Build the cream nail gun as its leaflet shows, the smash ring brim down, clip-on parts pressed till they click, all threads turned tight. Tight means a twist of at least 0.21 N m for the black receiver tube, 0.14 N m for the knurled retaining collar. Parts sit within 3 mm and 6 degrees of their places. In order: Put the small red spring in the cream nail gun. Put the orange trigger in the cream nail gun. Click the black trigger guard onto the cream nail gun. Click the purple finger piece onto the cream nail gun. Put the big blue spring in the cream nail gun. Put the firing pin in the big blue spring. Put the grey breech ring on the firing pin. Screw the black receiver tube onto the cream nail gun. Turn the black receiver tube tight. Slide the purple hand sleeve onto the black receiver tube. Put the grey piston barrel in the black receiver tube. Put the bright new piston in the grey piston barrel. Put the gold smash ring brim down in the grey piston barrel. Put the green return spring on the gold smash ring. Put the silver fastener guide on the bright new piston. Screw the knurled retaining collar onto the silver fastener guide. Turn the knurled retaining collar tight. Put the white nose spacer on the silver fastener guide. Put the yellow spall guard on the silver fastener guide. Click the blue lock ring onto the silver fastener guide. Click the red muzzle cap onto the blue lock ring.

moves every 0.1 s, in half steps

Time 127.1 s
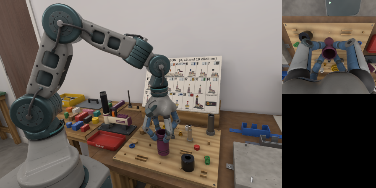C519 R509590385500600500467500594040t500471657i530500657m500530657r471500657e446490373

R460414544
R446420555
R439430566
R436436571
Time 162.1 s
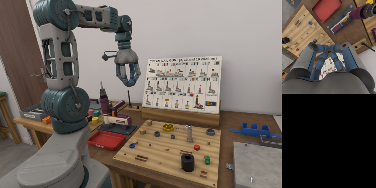C519 R476552443500600500534500594011t500486657i515500657m500516657r485500657e439482382

R417436536
R415438537
R415440539
R415446539e473506524
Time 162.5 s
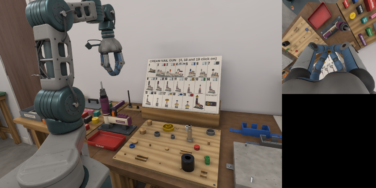C519 R458538451500600500534500594011t500486657i515500657m500516657r485500657e433482383

R415456537
R420470535i493501496r509501495
R430484531
R450500523
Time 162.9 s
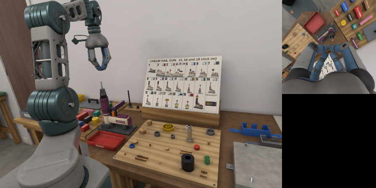C519 R442533457500600500534500594011t500486657i515500656m500516657r485500657e428484388

R465510515i493501497r508501496
R484520508
R494524502
R500516500
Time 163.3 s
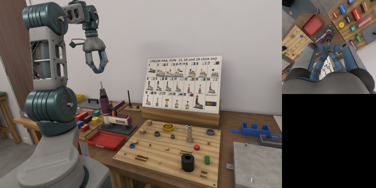C519 R439537459500600500534500594011t500486657i515500657m500516657r485500657e426484389

hold
Ri492501496r508501496
hold
Ri492501496r508501496
Ri492501496r508501496
Ri492501496r508501496
Ri492501496r508501496
Ri492501496r508501496
Ri492501496r508501496
Ri492501496r508501496
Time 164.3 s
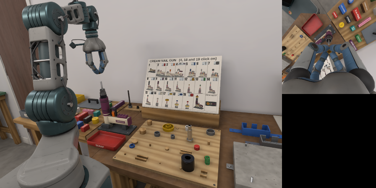C519 R439537459500600500534500594011t500486657i515500657m500516657r485500657e426484389

R502508499i492501496r508501496
R501522498i492501496r508501496
R501532498i492502496r508502496
R501534498i492502496r508502496
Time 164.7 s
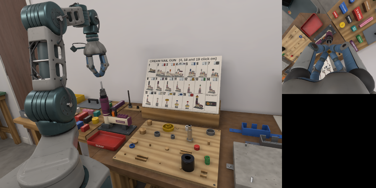C519 R439542459500600500534500594011t500486657i515500657m500516657r485500657e426484388

R502530499i492502496r508502496
R502524499i492502496r508502496
R500520500i492502496r508502496
R499518498i492502496r508502496
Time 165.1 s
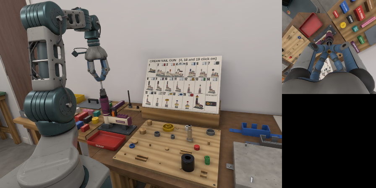C519 R440547459500600500534500594011t500486657i515500657m500516657r485500657e426484388

R500524500i492502496r508502496
R500536500i492502496r508502496
R500538500i492502496r508502496
R498532501i492502496r508502496
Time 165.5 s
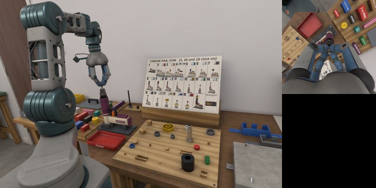C519 R440554459500600500533500594011t500486657i515500657m500516657r485500657e425484388

R500526500i492502497r508502497
R500522500i492502497m500489495r508502497
R500514500i493502496r508502496
Rt500505498i493502496r508502496
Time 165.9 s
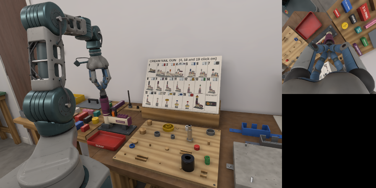C519 R439558459500600500533500594011t500486657i515500657m500516657r485500657e425484388

Ri493502497r508502496
Ri493502497r508502496
Rt500506497i493502497m500490495r508502496
Rt500504498i494501497m500492496r506501497
R500502500t500501499i498500499m500497499r502500499
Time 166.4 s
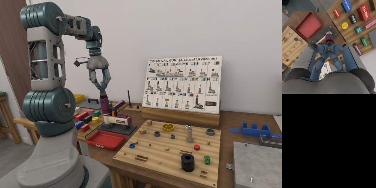C519 R439558459500600500534500594011t500486658i515500657m500516657r485500657e425484388

Rt500499500i501500500m500501500r499500500
Rt500497500i503500500m500503500r497500500
Rt500495500i505500500m500505500r495500500
Rt500493500i506500500m500506500r494500500
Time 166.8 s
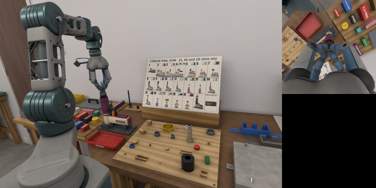C519 R439559459500600500534500594017t500482658i518500657m500519658r482500657e425484388

R502500499t500496500i503500500m500503500r497500500
hold
hold
R500476500500498500500t500497500i503500500m500502500r497500500e491500498
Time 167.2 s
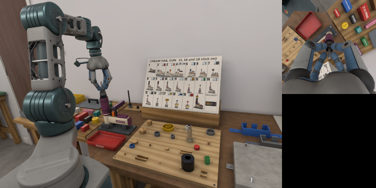C519 R440559459500600500534500594025t500478658i521500657m500522658r478500657e425484388

R500450500500494500500e493500496
R501438496500490500500m500502500
R509440494500486500500
R525450483500484500500
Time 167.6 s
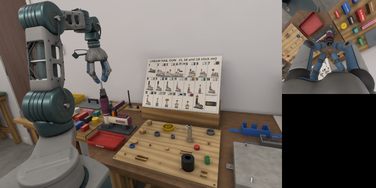C519 R440547458500600500527500596029t500475658i524500657m500524658r476500657e425484387

R537464469500482500500
R558482452498482501500
R575496439498482501500
R584508433500482500500
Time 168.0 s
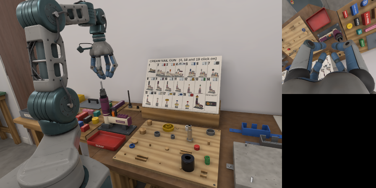C519 R452543449500600500514500599030t500475658i524500657m500524658r476500657e428482380

R583518431500484500500
R583524431498484499500
R586526432498482499500
R584526433499482498500
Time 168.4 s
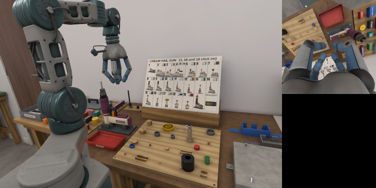C519 R469547434500600500501500600030t500475658i524500657m500524658r476500657e431482373

R583528431500482500500
R584530433500482500500
R584530433498482499500
R584530433498482499500
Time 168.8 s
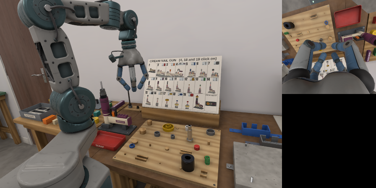C519 R487553420499600500488500599030t500475658i524500657m500524658r476500657e436482369

R582532433499482498500
R582532433499482498500
R581532431499482498500
R582532433500482500500e547498506
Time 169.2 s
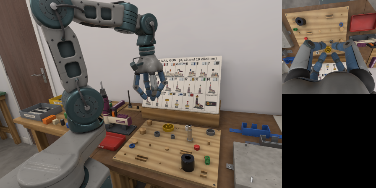C519 R505560405500600500474499597030t500475658i524500657m500524658r476500657e443482369

R584532433500484500500
R584532433499484498500
R582534433498482499500
R580538434498482499500
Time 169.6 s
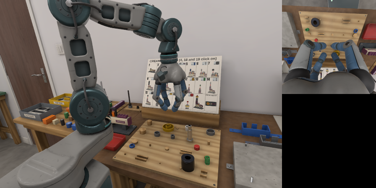C519 R522567391499600500462499593030t500475658i524500657m500524658r476500657e457482369

R581542437499482498500
R577548438501482498500
R574558441499482498500
R563570448499482498500
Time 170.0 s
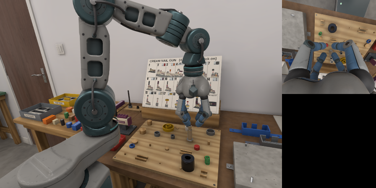C519 R538578377499600500450499587030t500475658i524500657m500524658r476500657e474483367

R551578460499482498500
R534578472499484498500
R519570485499488498500
R507554496
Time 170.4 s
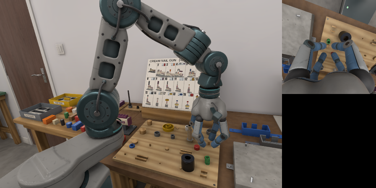C519 R546594371499600500441499580030t500475658i524500657m500524658r476500657e489486365

R501536502501498498500
R499518502
R498506501499500498500
hold
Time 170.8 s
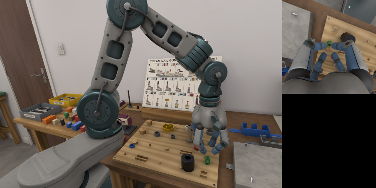C519 R547599371500600500440500580030t500475658i524500657m500524658r476500657e491488365

hold
hold
R499518498
R497534497
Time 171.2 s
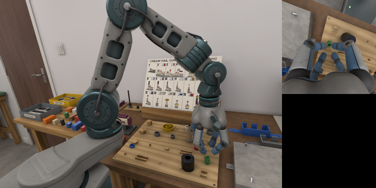C519 R547600371500600500440500580030t500475658i524500657m500524658r476500657e492488365

R499540496
R499538498t500506500i496500500m500495500r505500500
R500532500
R498524501t500506500i496500500m500495500r505500500
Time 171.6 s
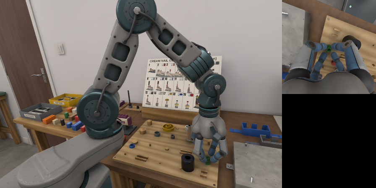C519 R546608370500600500440500580022t500480658i522500657m500521658r479500658e497490365

R498512501t500506500i495500500m500494500r505500500
Rt500506500m500494500r505500500
Rt500506500i495500500m500494500r505500500
Rt500500499i495500500m500499499r501500500
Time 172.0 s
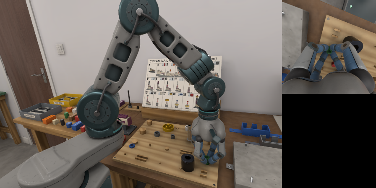C519 R546610370500600500440500580013t500485659i517500657m500517659r483500658e498491365

Ri498500500r500500499
Rt500506497i496500498m500492496r506500497
Rt500510496i492500495m500487494r512500494
R500486500t500509497m500488495r511500495
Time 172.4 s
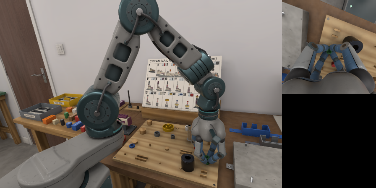C519 R546610370500600500440500580012t500485658i516500657m500517658r484500657e498491365

R499462502
R488438509
R473418524i492500496m500488494
R454412537t500509496i491500496m500487494r512500495
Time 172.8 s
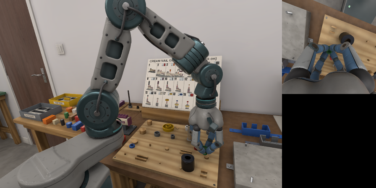C519 R544598372501600500440500580012t500485658i515500657m500517658r484500657e488486366

R438420549t500510495i490500495m500485493r513500494
R430432558i489500494e406484521
R426442563
R422446564
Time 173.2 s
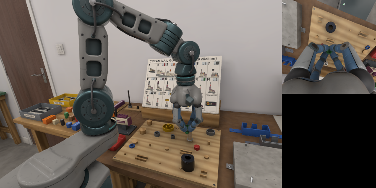C519 R530583384501600500440501580011t500486658i515500657m500516658r484500658e468482369

R422446564
R422446564
R420448566
R420448566
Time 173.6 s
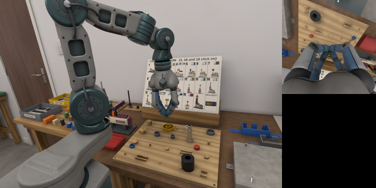C519 R513571397501600500440501580011t500486658i515500657m500516658r484500658e451482369

R422448566
R422446566
R420448566
R420448566
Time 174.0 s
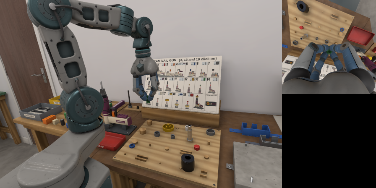C519 R497560411501600500440501580011t500486658i515500657m500516658r484500658e440482368

R422448566
R422450566
R422450566
R420450566e482498519
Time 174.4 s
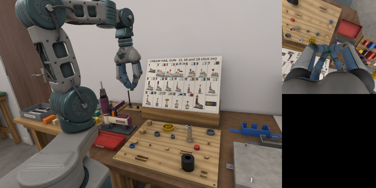C519 R480549425501600500440501580011t500486658i515500657m500516658r484500658e435482368

R420450566
R420452566
R422454566
R422456566
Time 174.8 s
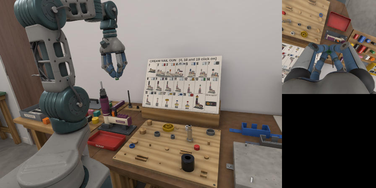C519 R463539439500600500440500580011t500486658i515500657m500516658r484500658e432482374

R418456567
R422464566
R426478563
R436492554
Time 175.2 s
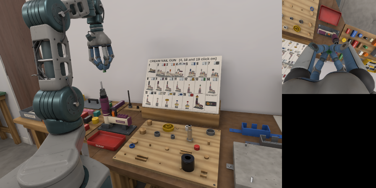C519 R447531452501600499440501580011t500486658i515500657m500516658r484500658e431483384

R451502542
R470510527
R485518514
R495518503
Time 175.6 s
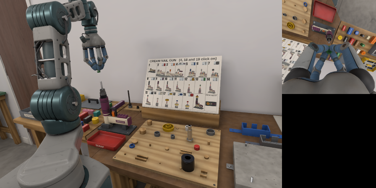C519 R439533459500600500440501580011t500486658i515500657m500516658r484500658e429484389

Rm499485493r514501493
R502502499
hold
Rm499485493
Rm499485493
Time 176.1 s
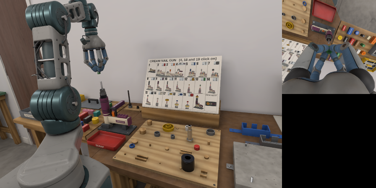C519 R439535459500600500440500580011t500486658i515500657m500516658r484500658e429484389

Rm499485493r514501493
Ri490501495m499485492r514501493
Ri490501495m499485492r514501493
Ri490501495m499485492r514501493
Ri490501495m499485493r514501493
R500502500i489501495m499485493r514501493
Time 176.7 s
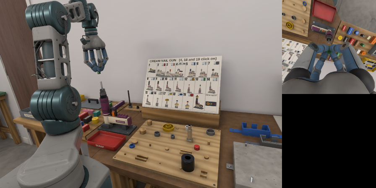C519 R439535459500600500440500580011t500486658i515500657m500516658r484500658e429484389

R502516499i489501495m499485492r514501493
R502530499i489501495m499485492r514501493
R502536499i489501494m498485492r513501493
R502534499i489501494m498485492r513501493e489500497
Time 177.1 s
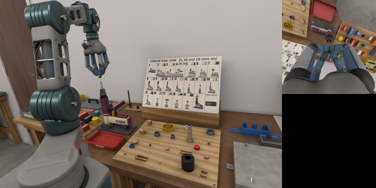C519 R440541459500600500440500580011t500486658i515500657m500516658r484500658e429484388

R502528499i489501494m498485492r514501493
R500522500i489501495m498485493r514501493
R500522500i489501495m498485493r514501493
R500526500t500509496i489501495m498485493r514501493
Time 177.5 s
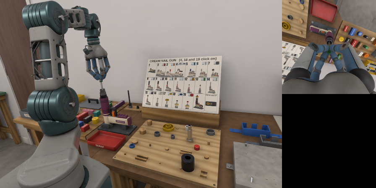C519 R440546459500600500440500580011t500486658i515500657m500516658r484500658e427484388

R498538499i489501494m498485492r513501493
R500546500i489501494m498485492r513501493
R500544500i489501494m498485492r513501493
R500534500i489501494m498485492r514501493
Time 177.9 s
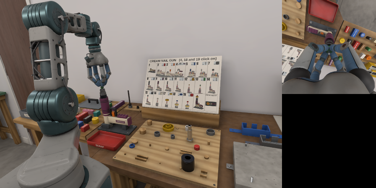C519 R440555459500600500440500580011t500485658i515500657m500516658r484500658e427484388

R500526500i489501494m498485492r514501493
R500520500i489501494m498485492r514501493
Ri489501494m498485492r514501493
R500502500i489501494m498485492r514501493
